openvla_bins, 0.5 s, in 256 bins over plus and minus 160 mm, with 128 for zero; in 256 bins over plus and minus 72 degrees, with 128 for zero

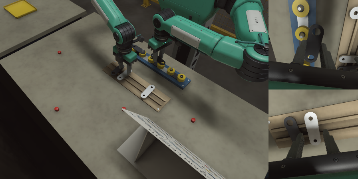R -46 -103 932, -3 60 80, 73 56 -39, 42. L 117 -157 924, -2 60 80, -79 48 -38, 29. Base. Camera 742, 2 -60 -80

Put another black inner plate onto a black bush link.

128 128 128 128 128 128 98 129 116 160 128 119 116 42 128 128 128
